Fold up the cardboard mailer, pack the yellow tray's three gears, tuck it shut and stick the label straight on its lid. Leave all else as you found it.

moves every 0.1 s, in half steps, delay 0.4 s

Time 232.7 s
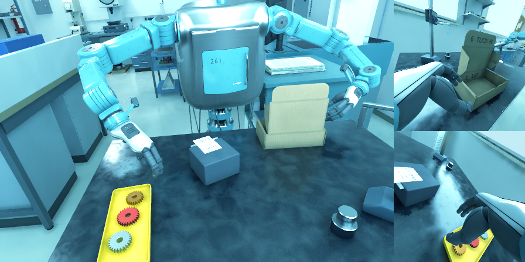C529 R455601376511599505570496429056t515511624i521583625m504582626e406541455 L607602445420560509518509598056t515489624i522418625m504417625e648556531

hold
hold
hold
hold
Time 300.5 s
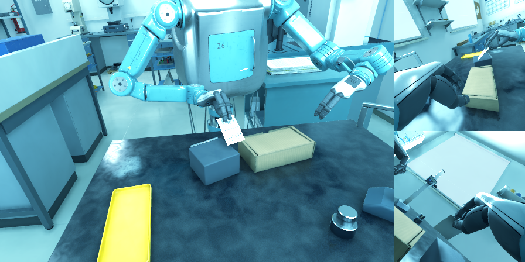C529 R516585414532553421520415451000t515542623i521552625m503552626e420568469 L588587417455589510562523575026t516474624i521433625m504433625e625563499

R598504509503506499500 L480504490488526479500
R590504508501506498500 L483504489488526479500
R556504505500504500500 L483506489488526479500
L482504491488526479500
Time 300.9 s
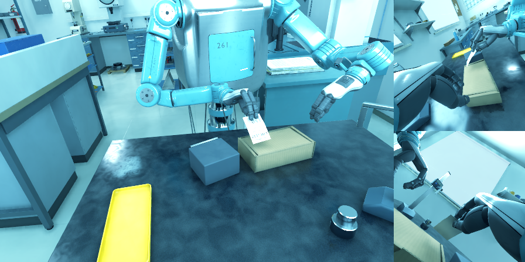C529 R537586416527553419517415450000t515542623i521552625m503552626e443581471 L585589415471595510579518559026t516474624i521433625m504433625e624560492

R502500501 L480504490488526479500
L482504491489524481500
L489502495494514488500
hold
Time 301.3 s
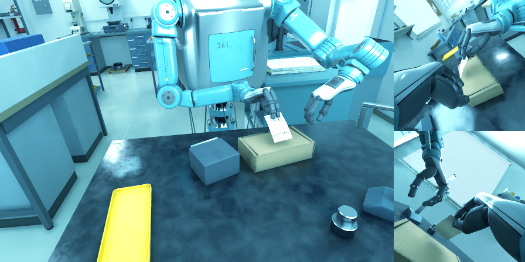C529 R552586417523553418515415449000t515542623i521552625m503552626e463585473 L582590413488599505591509541026t516474624i521433625m504433625e621557487

L500500500
hold
R499502497t502512496i499491496m501494497
R502514486t502509497i499493497m501495497
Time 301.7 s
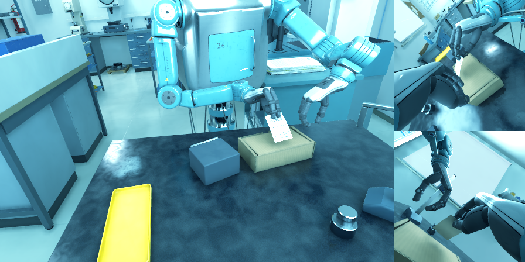C529 R552586417524553419515415449000t515542623i521552625m503552626e463585473 L579590411500600500596500528026t516474624i521433625m504433625e619555482

R507526477t501506498i499495498m501496498e506496483
R503526490t501504498i499496498
R497522510t500503499m500497498
R494520522t500502499i500497498
R495520520i500497499
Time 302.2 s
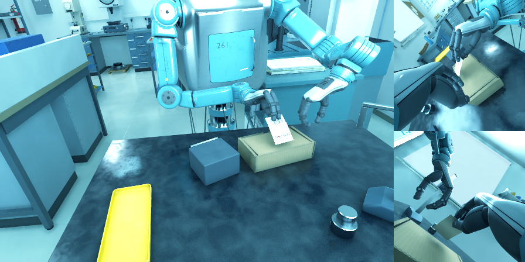C529 R552588415524553419515415449000t515542624i521553625m504552626e463585473 L579591411500600500596500528026t516474624i521433625m504433625e619555482

R495520515i500498499m500498499
R496520513t500502500
R496520513
R497520512i500498500
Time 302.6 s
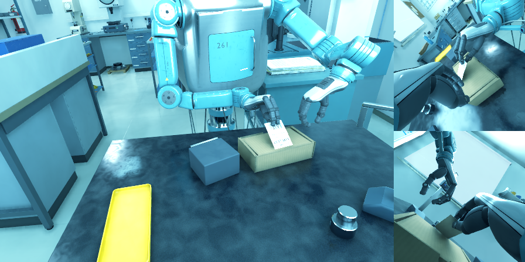C529 R552593417524553419515415449000t515540624i521553624m504551625e463585473 L579591411500600500596500528026t516474624i521433625m504433625e619555482

R497520510
R498518508m500499500
R498512504
R499504502
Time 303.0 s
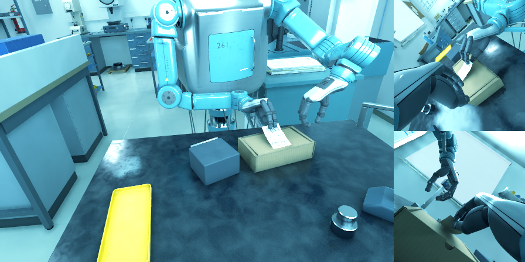C529 R551597419524553419515415449000t515540624i521553624m504551625e462585475 L579591411500600500596500528026t516474624i521433625m504433625e619555482

hold
Ri500499499
R501498498
R502484492
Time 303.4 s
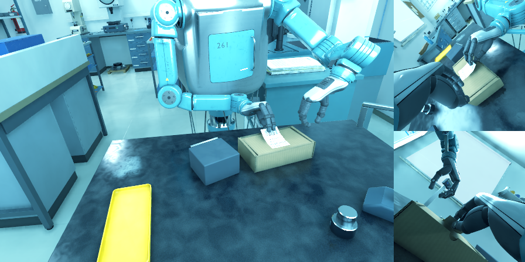C529 R550601421524553419515415449000t515539624i521553625m504551626e462585476 L579591411500600500596500528026t516474624i521433625m504433625e619555482

R505470485
R507462477
R509460471
R509462467
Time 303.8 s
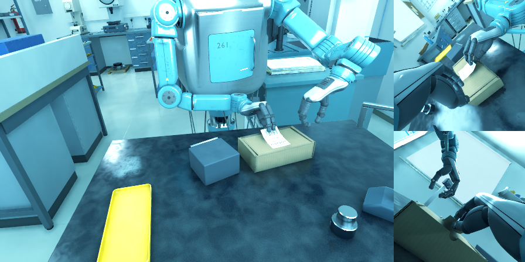C529 R551600421524553419515415449000t515540624i521553624m504551626e462585476 L579591411500600500596500528026t516474624i521433625m504433625e619555482

R510466465
R511468463e511494472
R511468463e511494472
R506470478e506496483
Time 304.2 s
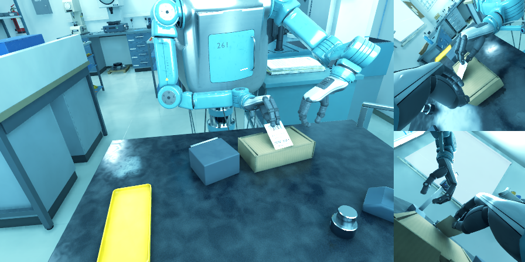C529 R552592416524553419515415449000t515540624i521553624m504551626e463585474 L579591411500600500596500528026t516474624i521433625m504433625e619555482

R499474502
R487496536
R481520562
R485520549
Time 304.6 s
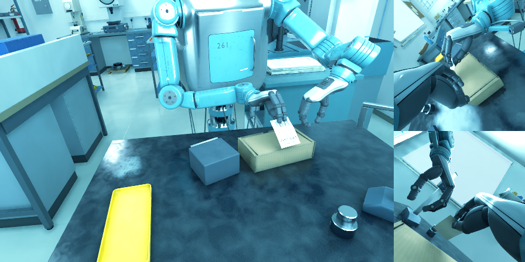C529 R554585408524553419515415449000t515540624i521553624m504551626e465584468 L579591411500600500596500528026t516474624i521433625m504433625e619555482

hold
R499502502
hold
hold
